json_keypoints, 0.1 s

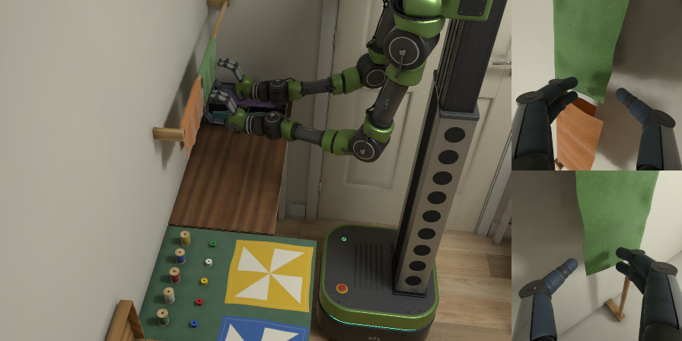R 687 -154 292, 84 -8 53, -53 5 85, 55, tips 0 -37 146, 12 36 146, -12 35 146. L 680 42 292, 84 -8 53, 53 -5 -85, 55, tips 0 37 145, 12 -35 146, -12 -35 147. Base. Camera 297 1669 1506, 10 -73 -68, -99 -14 0
{"right": {"points": [585.8, -144.1, 227.8, 706.8, -155.8, 260.0, 667.0, -151.6, 323.5], "thumb": [0.0, -36.7, 145.7], "index": [11.5, 35.5, 146.4], "middle": [-11.5, 35.4, 146.5]}, "left": {"points": [579.1, 51.6, 228.3, 700.0, 39.6, 260.4, 660.4, 43.5, 323.8], "thumb": [0.0, 36.7, 145.3], "index": [11.5, -35.2, 146.4], "middle": [-11.5, -35.4, 146.7]}, "base": [0.0, 0.0, 0.000]}

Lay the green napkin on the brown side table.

{"right": {"points": [586.9, -144.3, 242.9, 708.0, -156.0, 275.0, 668.0, -151.8, 338.8], "thumb": [0.0, -36.6, 145.7], "index": [11.5, 35.8, 146.4], "middle": [-11.5, 34.7, 146.4]}, "left": {"points": [578.1, 52.1, 246.4, 699.1, 40.1, 278.4, 659.3, 44.0, 342.1], "thumb": [0.0, 36.9, 145.3], "index": [11.5, -35.4, 146.4], "middle": [-11.5, -35.8, 146.7]}, "base": [0.1, 0.0, 0.000]}
